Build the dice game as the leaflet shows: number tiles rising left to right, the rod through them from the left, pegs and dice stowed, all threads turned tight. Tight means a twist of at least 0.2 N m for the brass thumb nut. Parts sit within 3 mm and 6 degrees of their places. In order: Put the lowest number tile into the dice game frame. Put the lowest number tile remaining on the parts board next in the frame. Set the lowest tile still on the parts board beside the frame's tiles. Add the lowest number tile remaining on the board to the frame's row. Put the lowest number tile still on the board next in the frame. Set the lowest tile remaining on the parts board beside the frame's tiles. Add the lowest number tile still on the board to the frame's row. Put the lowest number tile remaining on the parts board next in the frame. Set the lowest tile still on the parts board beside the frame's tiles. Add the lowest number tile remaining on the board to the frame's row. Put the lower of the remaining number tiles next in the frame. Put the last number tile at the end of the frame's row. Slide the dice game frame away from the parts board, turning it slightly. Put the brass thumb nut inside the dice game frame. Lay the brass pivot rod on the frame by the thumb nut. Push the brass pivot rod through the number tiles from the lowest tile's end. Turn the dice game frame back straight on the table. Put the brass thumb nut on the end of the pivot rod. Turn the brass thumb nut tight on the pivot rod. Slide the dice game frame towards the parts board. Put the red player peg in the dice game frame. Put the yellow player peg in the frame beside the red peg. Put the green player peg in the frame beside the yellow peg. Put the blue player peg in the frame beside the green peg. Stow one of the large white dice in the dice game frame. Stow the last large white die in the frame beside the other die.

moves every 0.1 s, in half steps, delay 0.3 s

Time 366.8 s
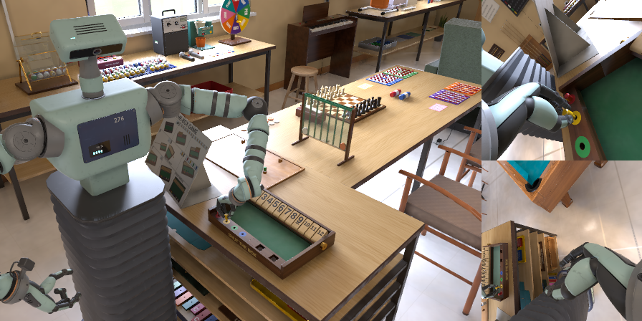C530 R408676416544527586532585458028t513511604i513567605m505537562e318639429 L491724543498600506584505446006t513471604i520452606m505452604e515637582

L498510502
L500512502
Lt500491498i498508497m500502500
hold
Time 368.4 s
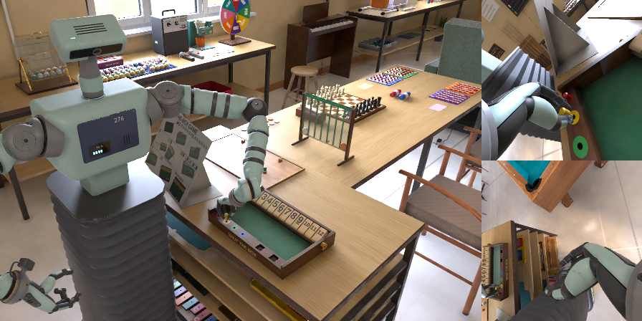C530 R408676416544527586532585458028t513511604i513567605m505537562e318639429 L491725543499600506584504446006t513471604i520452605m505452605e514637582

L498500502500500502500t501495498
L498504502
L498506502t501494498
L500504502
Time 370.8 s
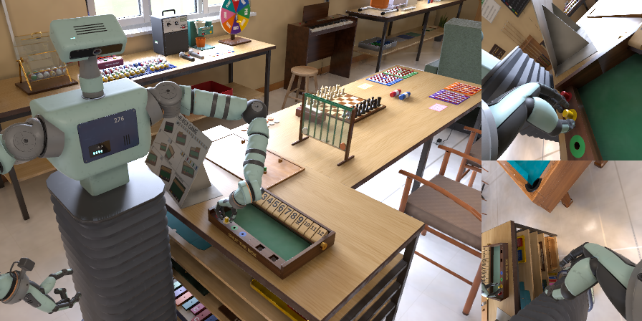C530 R408676416544527586532585458028t513511604i513567605m505537562e318639429 L491726543498600506584505446023t513479604i520443605m505443605e514639581

L531450581498524502500
L541476606500528502500
L545492615500530500500
L545498617498534500500
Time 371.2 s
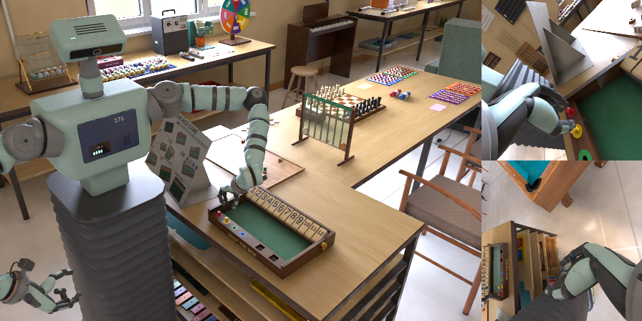C530 R408676416544527586532585458028t513511604i513567605m505537562e318639429 L494714551498600504579504439025t513479604i520442605m505442605e515630588

L543502617498536500500
L543502617500536500500
L543504617500538500500
L545506617500538498500
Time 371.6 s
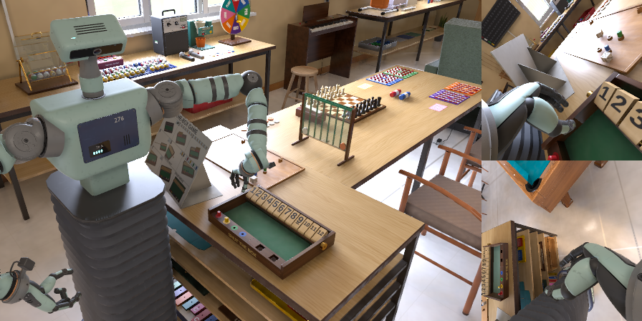C530 R408676416544527586532585458028t513511604i513567605m505537562e318639429 L504713576498600503562503421025t513479604i520442605m505442605e510620603

L545508617500538498500
L545508617500538498500
L545508617500536498500
L545508615500534498500
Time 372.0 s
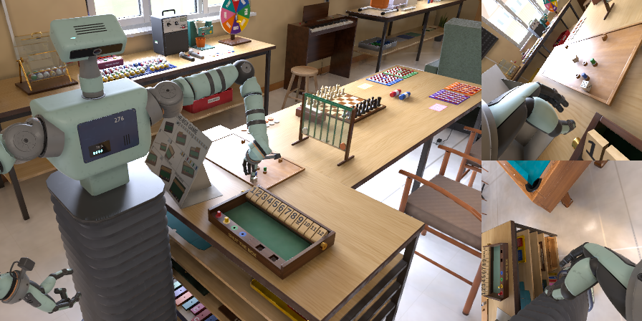C530 R408676416544527586532585458028t513511604i513567605m505537562e318639429 L514714601498600501538502407025t513479604i520442605m505442605e503614615

L543510615500530498500
L541514608500528498500
L533526589500522498500
L523538563500516498500
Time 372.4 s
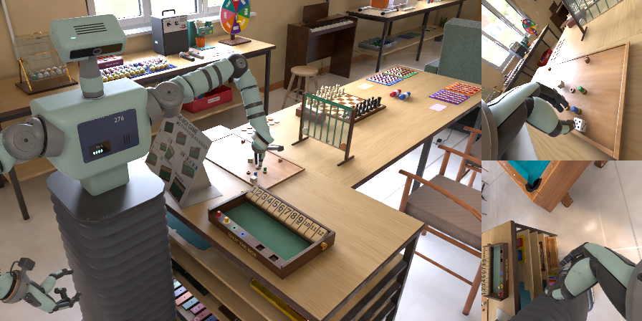C530 R408676416544527586532585458028t513511604i513567605m505537562e318639429 L524717626499600500512501401025t513479604i520442605m505442605e497610623

L512538534500510498500e519528483
L505532513500506498500
L501518504
hold
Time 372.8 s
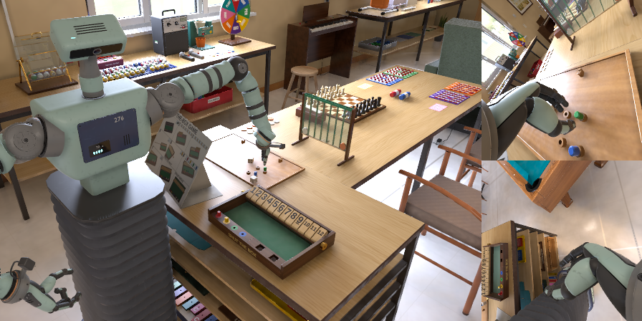C530 R408676416544527586532585457028t513511604i513567605m505537562e318639429 L530724642499600500498500400025t513479604i520442605m505442605e498613623

hold
hold
L498506500
L498516500
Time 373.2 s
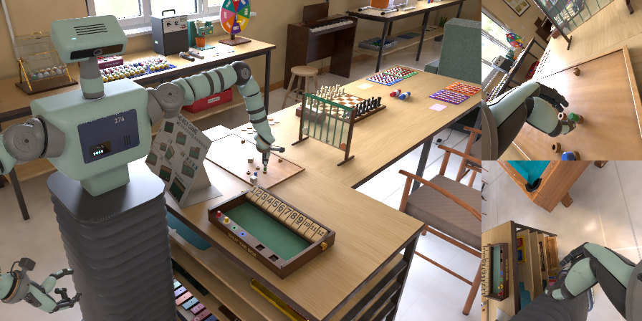C530 R408676416544527586532585458028t513511604i513567605m505537562e318639429 L531728643499600499496499400025t513479604i520442605m505442605e500617621

L498520500
L498518500
L498510500
hold
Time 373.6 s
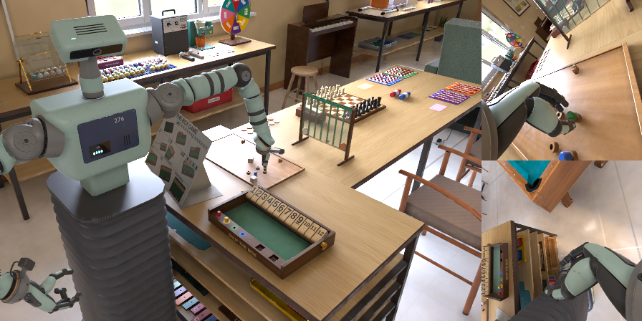C530 R408676416544527586532585458028t513511604i513567605m505537562e318639429 L530730643499600500496500400025t513479604i520442605m505442605e501618620

hold
Lt500498501i500503500m500502501
Lt500493501i500505500m500507501
Lt500490500i500506500m500510500
Lt500494500i500506500m500506500
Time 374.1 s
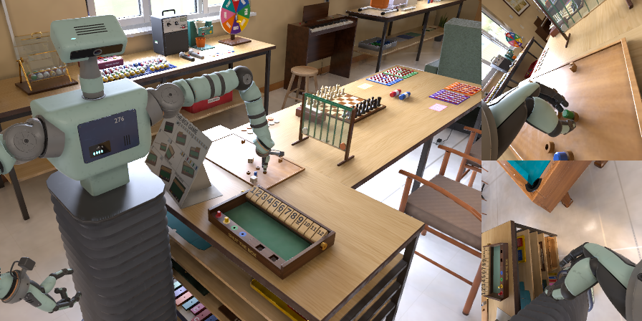C530 R408676416544527586532585457028t513511604i513567605m505537562e318639429 L530733643500600500496500400025t513479604i520442605m505442605e502621619

Lt500495500i500506500m500504500
Lt500496499i499502499m500502499
Lt501492497i499503498m500504498
Lt501491497
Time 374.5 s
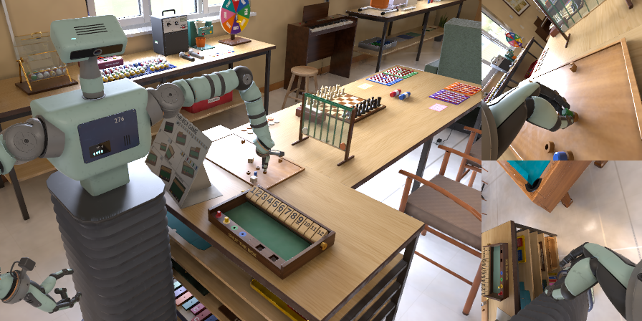C530 R408676416544527586532585458028t513511604i513567605m505537562e318639429 L530733643500600500496500400010t513472605i520449606m505450606e502621619

L498494500t501491497i499504499
L498476500t501493498
L497454497t501495498i499503499m500502499
L489436472
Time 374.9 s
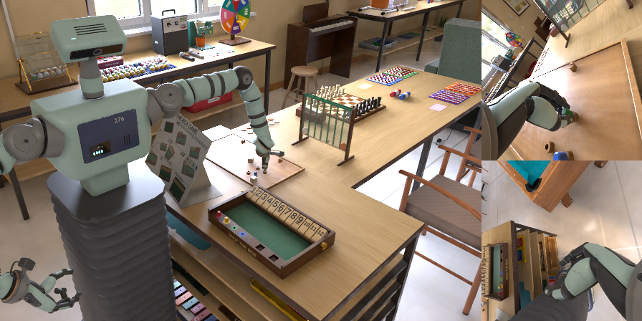C530 R408676416544527586532585458028t513511604i513567605m505537562e318639429 L530733643500600500496500400007t513470604i520449605m505452605e502621619

L479428443t500494498i499504499
L470446413t500492498
L462472390500500500500t500491497i499505498m499503498
L462484381
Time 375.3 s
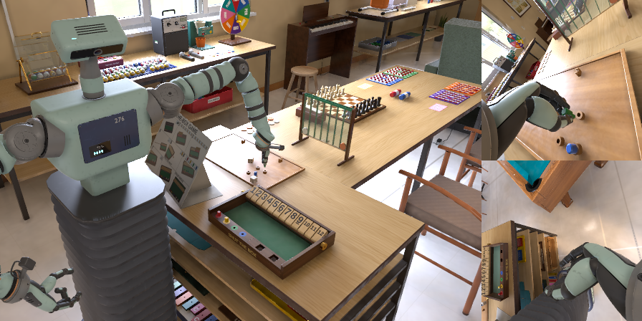C530 R408676416544527586532585457028t513511604i513567605m505537562e318639429 L529722639500600500496500400007t513470604i520449605m506452605e498613622

L462488379t501492497
L462490379m500503499
L460490380e541522447
L460490380e545522436
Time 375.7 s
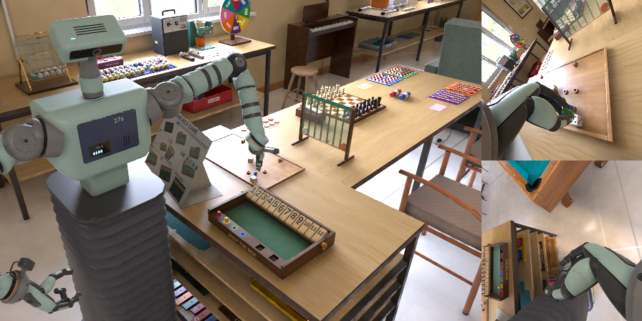C530 R408676416544527586532585458028t513511604i513567605m505537562e318639429 L522716615501600500496500400006t512469604i520449605m505452604e497609623

L460490380e544530430
L460492380
L462492379
L461494382
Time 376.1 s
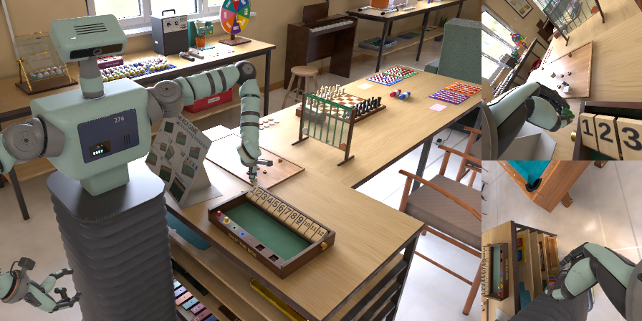C530 R408676416544527586532585457028t513511604i513567605m505537562e318639429 L514714588501600500496500400006t512469604i520449605m505452604e505614613

L461498382
L461502384
L464506389
L471520410
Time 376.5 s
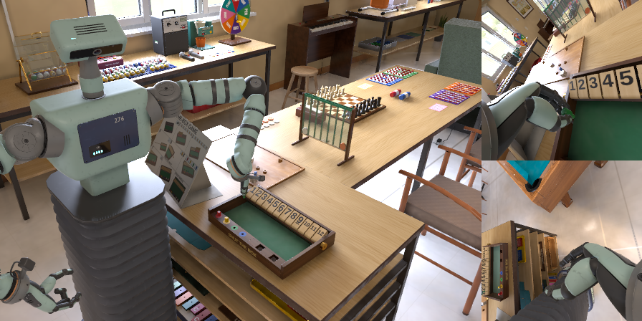C530 R408676416544527586532585458028t513511604i513567605m505537562e318639429 L505713561500600500496500400006t512469604i520449605m505452604e513621594

L479534435
L488540464
L495534489
L500518500
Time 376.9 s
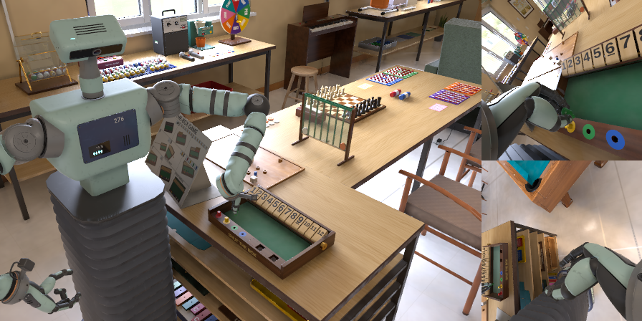C530 R408676416544527586532585458028t513511604i513567605m505537562e318639429 L498717539500600501496501400006t512469604i520449605m505452604e516630572

hold
hold
L498498502
L498500502502500500500
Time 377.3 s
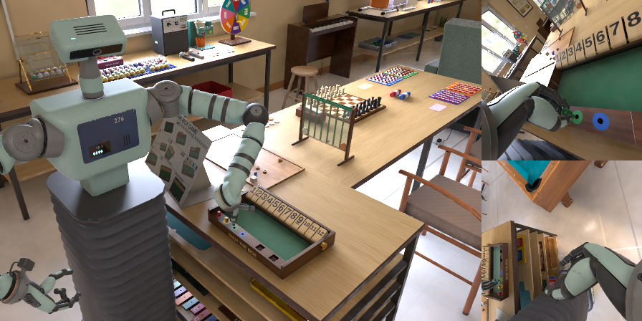C530 R408676416544527586532585458028t513511604i513567605m505537562e318639429 L497723535500600500496500400006t512469604i520449605m505452604e514636565

L500502498509500496500
L503504495517500494500
L501506496515500494500
L500506498507500496500
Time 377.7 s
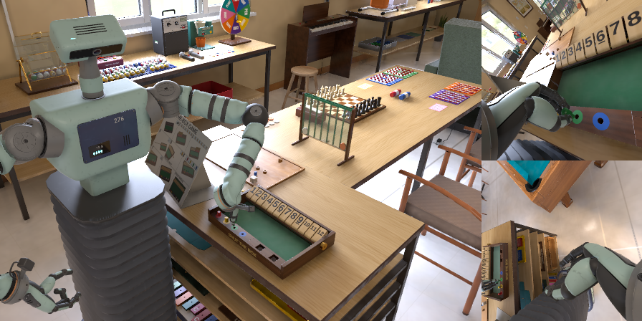C530 R408676416544527586532585458028t513511604i513567605m505537562e318639429 L497723535500600502496502400006t512469604i520449605m505452604e514636565

L498506502
L501506504
L501508504
L498510502
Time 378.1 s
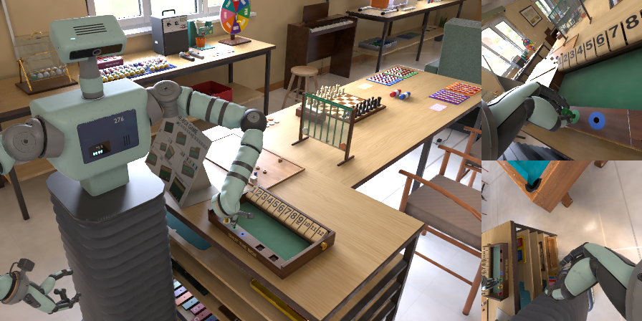C530 R408676416544527586532585458028t513511604i513567605m505537562e318639429 L497725534504599511496511401006t512469604i520449605m505452604e513638558

L498508500
L500504502
hold
hold
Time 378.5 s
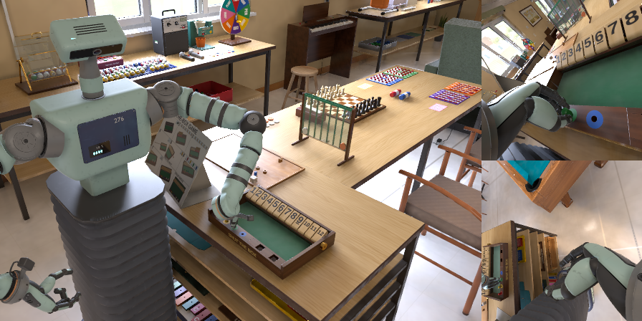C530 R408676416544527586532585458028t513511604i513567605m505537562e318639429 L497727534504599510496511401006t512469604i520449605m505452604e512640558

Lt500493498m500502500
L498496502t500497499i500503499m500501500
Lt501500500i500499500m500500499
L500496500t500501500m500499499
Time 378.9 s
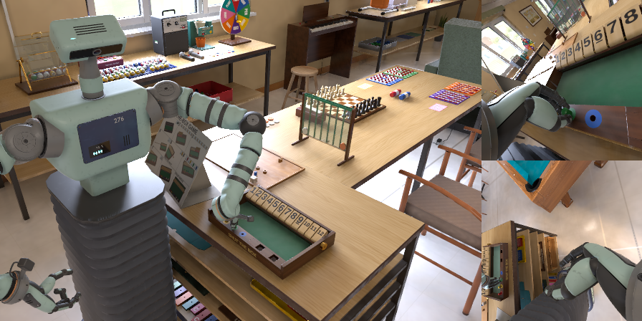C530 R408676416544527586532585458028t513511604i513567605m505537562e318639429 L497728534504599510496511401006t512469604i520449605m505452604e512640558

L500494502t500501500i500498500m500498500
Lt500502500i500498500m500497500
L498496502t500503500i500497500m500496500
Lt500507500i500494500m500493500
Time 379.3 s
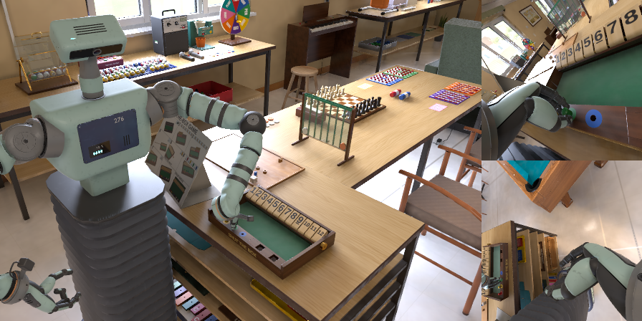C530 R408676416544527586532585458028t513511604i513567605m505537562e318639429 L497727534504599510496510401009t513471604i520447605m505451604e512640558

L500492502t500507500i500496500m500493501
L500476502
L499460506500498500500
L508442533500490500500
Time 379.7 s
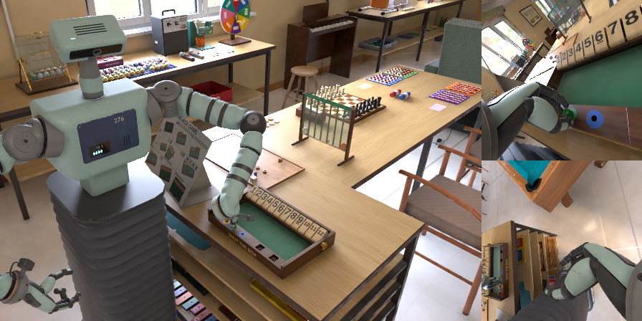C530 R408676416544527586532585458028t513511604i513567605m505537562e318639429 L497727534504599510496510401019t512475604i520443605m505445604e512640558

L515434566498484500500
L520454598496480499500t500501500
L525480619496476499500
L530494629496472501500
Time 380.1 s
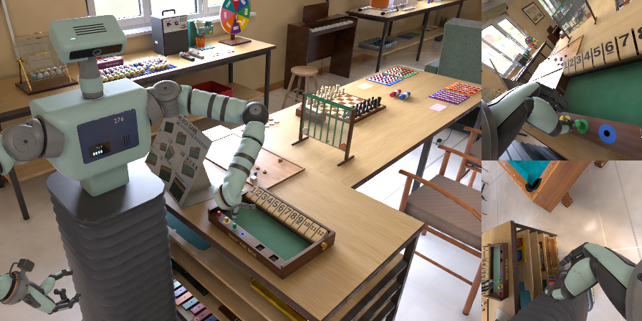C530 R408676416544527586532585458028t513511604i513567605m505537562e318639429 L499717539504599510501510400024t512479604i520442605m505442605e514634562

L530500629498470500500
L527502627498470498500
L527502627496470499500
L527504627496470501500
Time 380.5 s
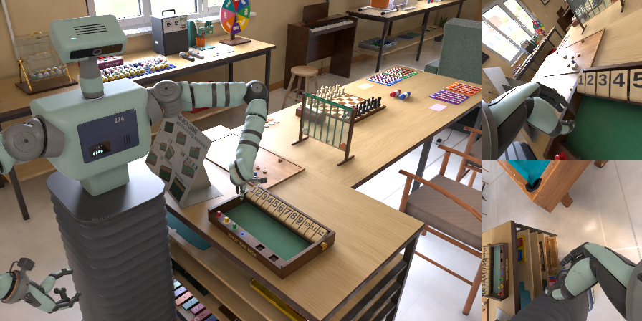C530 R408676416544527586532585458028t513511604i513567605m505537562e318639429 L504713565502600506520506402025t512479604i520442605m505442605e515624589

L527508625496470501500
L527508627498470498500
L527508627498472498500
L526510623496474501500
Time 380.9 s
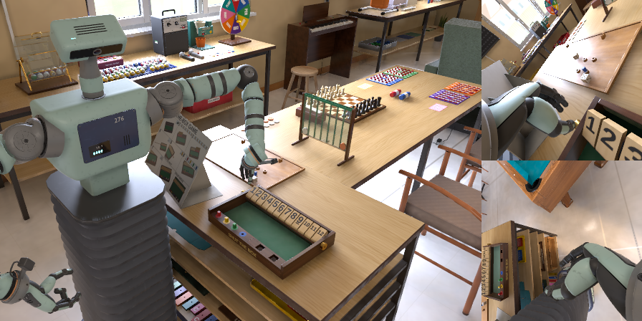C530 R408676416544527586532585458028t513511604i513567605m505537562e318639429 L510714593501600504542503409025t512480604i520442605m505442605e506617611

L525514617496478501500
L520526598498482498500
L515538573500488498500
L507540537500492500500
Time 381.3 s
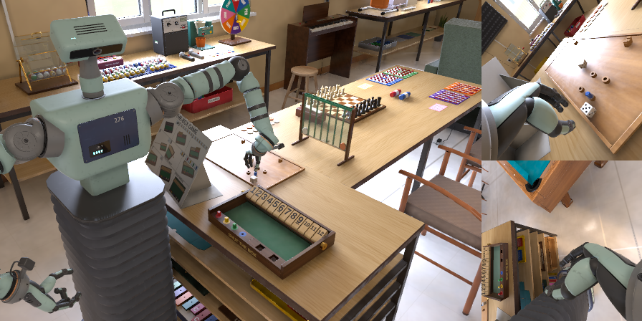C530 R408676416544527586532585458028t513511604i513567605m505537562e318639429 L517717620500600501561501421025t512480604i520442605m505442605e499612621

L501534512
L498518500
hold
hold
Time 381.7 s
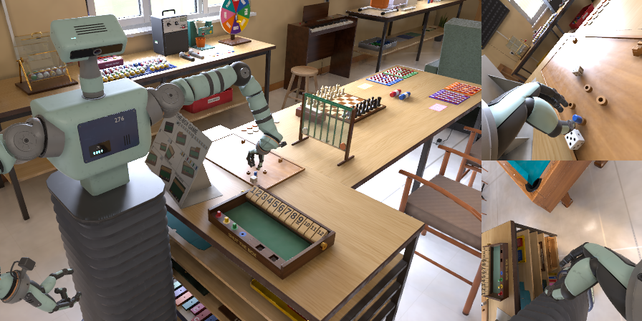C530 R408676416544527586532585457028t513511604i513567605m505537562e318639429 L520726633499600500568500426025t512480604i520442605m505442605e500617621

L498498500
L498500500
L498508498
L498516498
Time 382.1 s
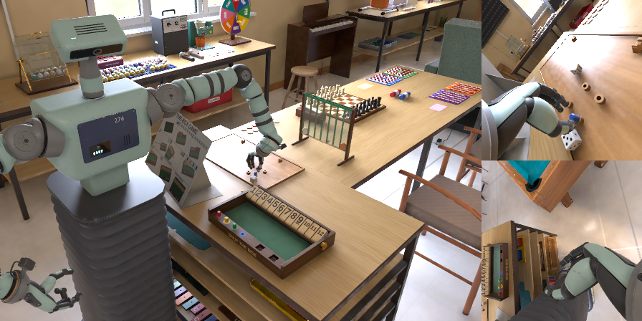C530 R408676416544527586532585458028t513511604i513567605m505537562e318639429 L519727633500600500568500426025t512480604i520442605m505442605e501619620

L500518500
L498518500
L498510500
hold
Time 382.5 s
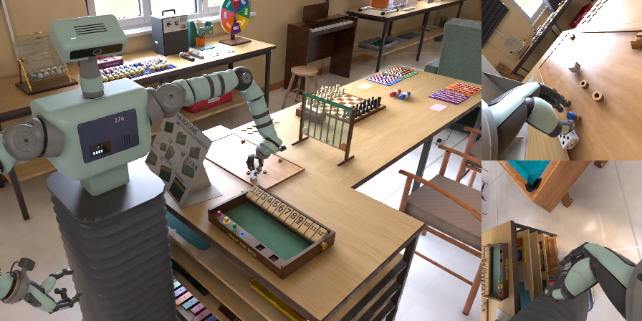C530 R408676416544527586532585458028t513511604i513567605m505537562e318639429 L519730633500600500567500426025t512480604i520442605m505442605e502621619

hold
Lt500499500i500501500m501503500
L498498500t500493500i500507500m501508500
Lt501495501i500505501m500503500
Lt501496500i500501500m500501499
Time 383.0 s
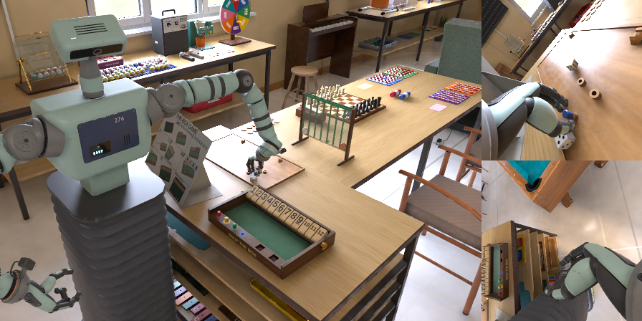C530 R408676416544527586532585457028t513511604i513567605m505537562e318639429 L519733633500600500567500426025t512480604i520442605m505442605e503623618

Lt500501500i500501500m500502500
Lt500496500i500506500m500504500
Lt500497500i500505500
Lt500496500i500504500m500504500
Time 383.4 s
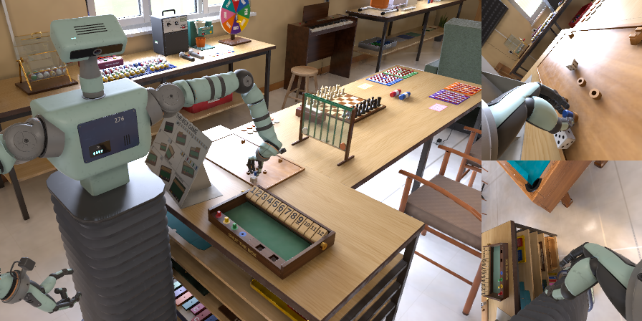C530 R408676416544527586532585458028t513511604i513567605m505537562e318639429 L519733633500600500567500426016t513474604i520446605m505446605e503624618

Lt500499500m500501500
Lt500496499i499503499m500502499
Lt501491497i499505498m500503498
Lt501490497i499505498
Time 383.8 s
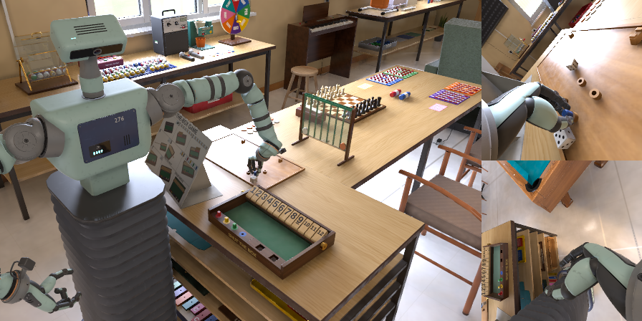C530 R408676416544527586532585458028t513511604i513567605m505537562e318639429 L519733633500600500567500426009t513472604i520450606m506451605e503624618

L498494500t501490497i499506498m499504498
L498476500
L497456497500502498500
L494438475500508500500m500503499
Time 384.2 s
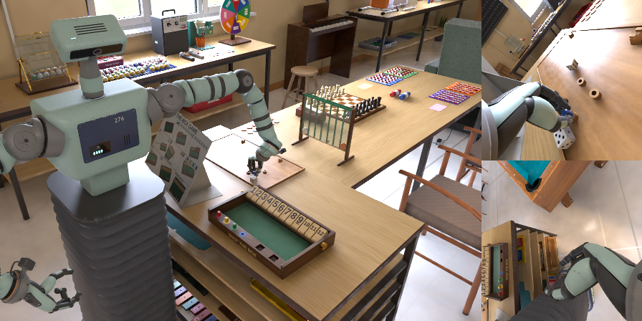C530 R408676416544527586532585458028t513511604i513567605m505537562e318639429 L519733633500600500567500426007t513471604i520451605m506451604e503624618

L490428449500516500500
L485446417500522500500
L483468391500528502500
L483482381500532502500
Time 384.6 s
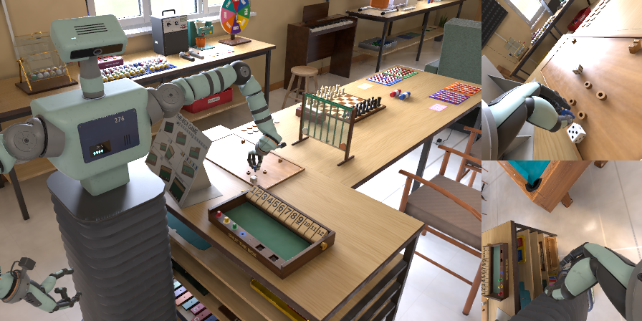C530 R408676416544527586532585457028t513511604i513567605m505537562e318639429 L519722629500600500564500423006t513471604i520451605m505452604e500616621

L482488379500532500500e530514460
L480488379500534500500e534518453
L481488381500536500500e536524444
L481490381498536500500
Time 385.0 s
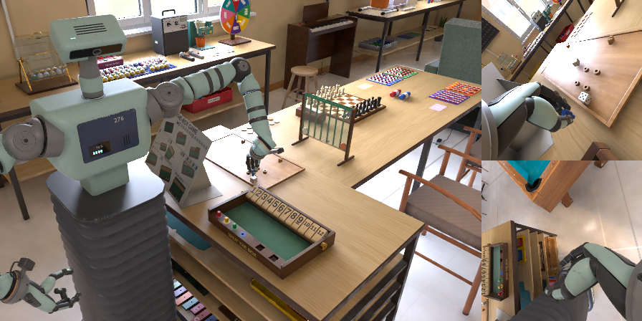C530 R408676416544527586532585458028t513511604i513567605m505537562e318639429 L515716605500600500545500411006t513471604i520451605m505452604e500613619

L481490381498538500500
L481490381500538500500
L481494383500536500500
L481496381500534500500
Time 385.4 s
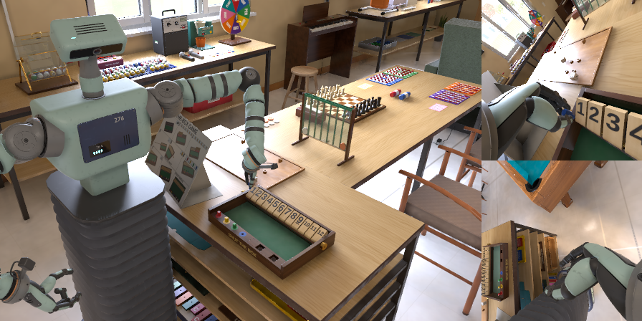C530 R408676416544527586532585458028t513511604i513567605m505537562e318639429 L512714578501600500519500402006t513471604i520451605m505452604e508618607

L483496383498532500500
L482500385498530500500
L481508391500528500500
L487522415500522500500
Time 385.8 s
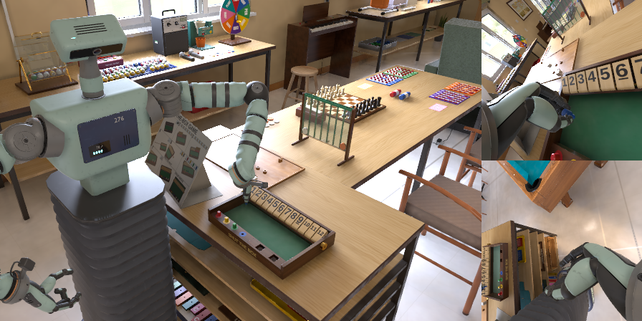C530 R408676416544527586532585458028t513511604i513567605m505537562e318639429 L508713551501600501492501400006t513471604i520451605m505452604e515624586

L490536441498516500500
L494538466498510500500
L498532490
L500518502
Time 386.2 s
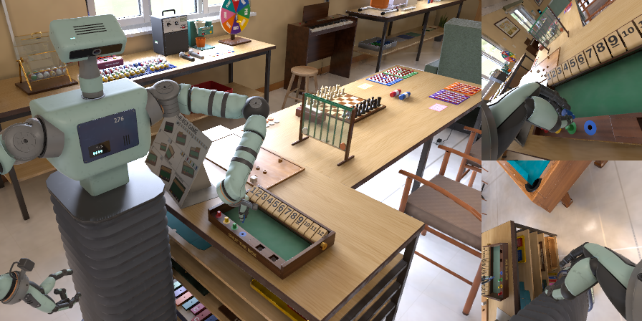C530 R408676416544527586532585458028t513511604i513567605m505537562e318639429 L505717530500600501473501404006t513471604i520451605m505452604e515629564

hold
L500498502498502498500
hold
hold
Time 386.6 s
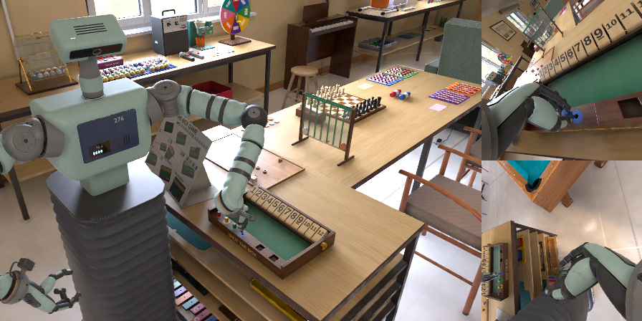C530 R408676416544527586532585458028t513511604i513567605m505537562e318639429 L504723526500600501470501405006t513471604i520451605m505452604e513634558

hold
hold
L501498504
hold
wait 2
